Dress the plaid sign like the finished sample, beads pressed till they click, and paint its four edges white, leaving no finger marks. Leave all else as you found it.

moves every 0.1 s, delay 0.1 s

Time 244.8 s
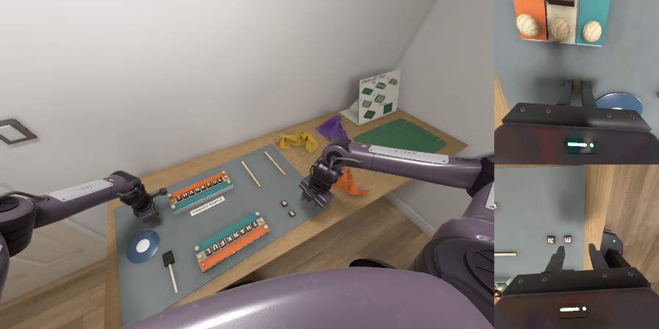C550 R563662331500600500555500417046e617562290 L398693329500600500549500413018e396572274 E486550

hold
hold
L500491498
L502482497500498500500
L511477490500491500500
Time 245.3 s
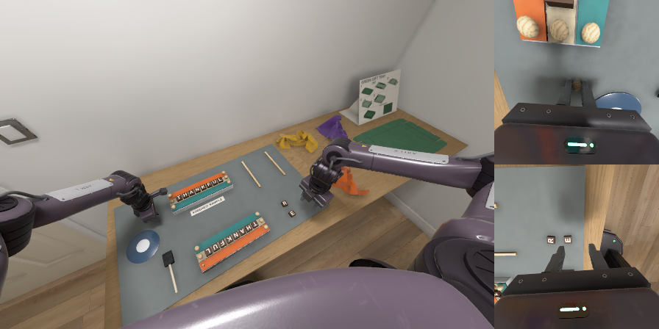C550 R563662331500600500555500417046e617562290 L398692329500600500549500413018e395571273 E486550

L524478479500483500500
L537482469500473500500
L548487461500465500500
L553490457500462500500
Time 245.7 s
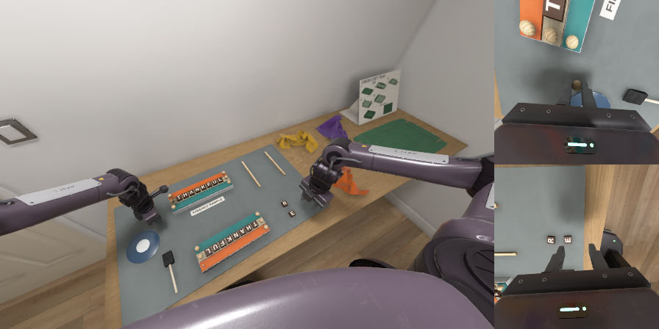C550 R563662331500600500555500417046e617562290 L408683321500600500569500428018e388566267 E486550

L554491457500461500500e496507492
L554491458500461500500
L554492458499460499500
L553492457499460499500
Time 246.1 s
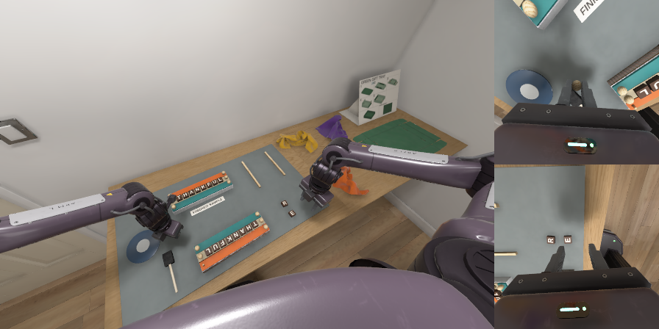C550 R563662331500600500555500417046e617562291 L432678303499600501598501478018e385569262 E486550

L552491458500462500500
L548494461500465500500
L540497468500470500500
L524502480500481500500e514512510
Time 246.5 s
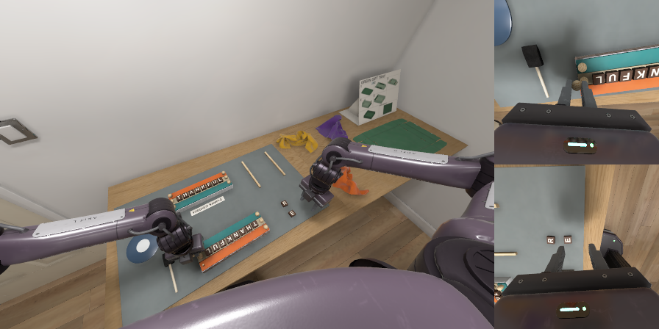C550 R563662331500600500555500417046e616562291 L454675286500600500594500534018e389577265 E486550

L509506492
L501505498500498499500
hold
hold
